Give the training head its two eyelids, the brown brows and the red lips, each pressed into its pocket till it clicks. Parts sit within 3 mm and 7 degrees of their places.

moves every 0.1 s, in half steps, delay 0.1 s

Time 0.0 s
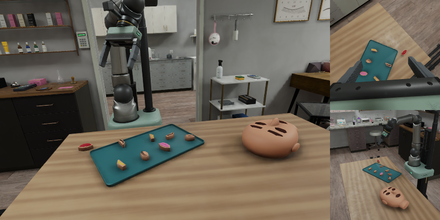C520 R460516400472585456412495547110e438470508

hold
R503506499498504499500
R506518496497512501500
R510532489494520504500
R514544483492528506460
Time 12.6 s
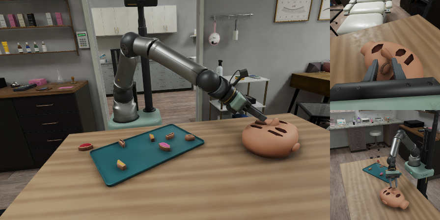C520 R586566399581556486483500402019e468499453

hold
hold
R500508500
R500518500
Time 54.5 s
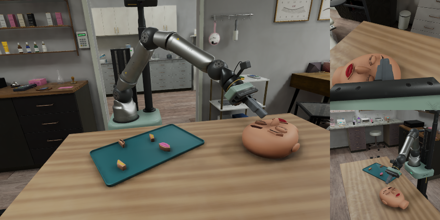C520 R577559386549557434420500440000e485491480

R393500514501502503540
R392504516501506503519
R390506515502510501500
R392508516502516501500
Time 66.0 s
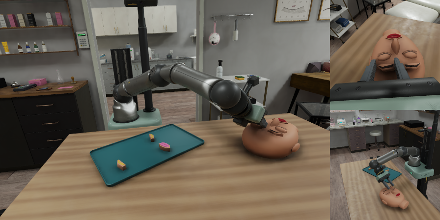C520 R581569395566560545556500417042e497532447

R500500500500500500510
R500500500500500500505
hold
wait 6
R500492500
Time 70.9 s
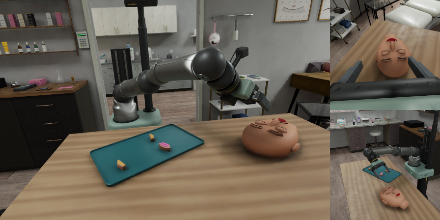C520 R567548386566560545556500417110e484536436

done
